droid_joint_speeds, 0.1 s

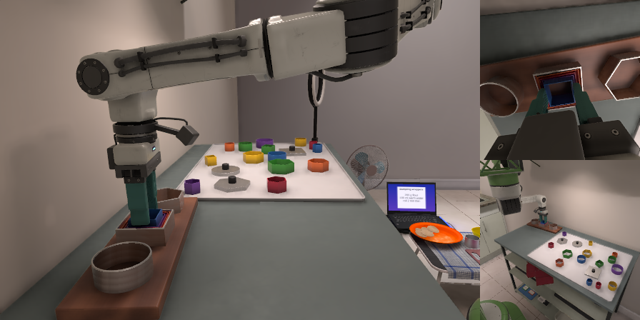R joints -78 75 92 71 -77 -83 -11, 765 354 68, 0 0 -100, 30 -96 0, 46. Torso joints 435. Base. Camera 446 818 289, 29 -92 -25, -96 -29 -3

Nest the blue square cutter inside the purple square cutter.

[0.01, -0.01, 0.01, -0.03, 0.01, 0.01, 0.01, 0.41, 0.000, 0.000, 0.000, 0.00]
